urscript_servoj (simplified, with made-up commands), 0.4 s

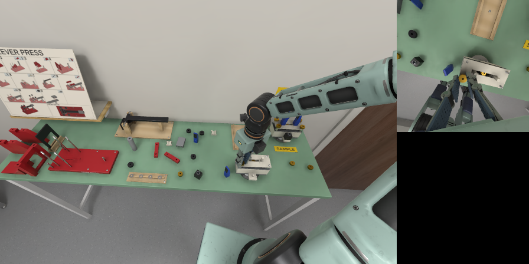R joints 43 37 67 132 -51 45 -162, 368 86 122, 0 0 -100, 69 -73 0, 20. Torso joints 430. Base. Camera -7 157 711, 61 18 -77, 29 -96 0
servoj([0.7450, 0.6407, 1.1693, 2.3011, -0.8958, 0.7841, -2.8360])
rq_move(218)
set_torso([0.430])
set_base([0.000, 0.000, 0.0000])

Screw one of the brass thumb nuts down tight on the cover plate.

servoj([0.6658, 0.5515, 1.0554, 2.3001, -0.7776, 0.7081, -2.3885])
rq_move(224)
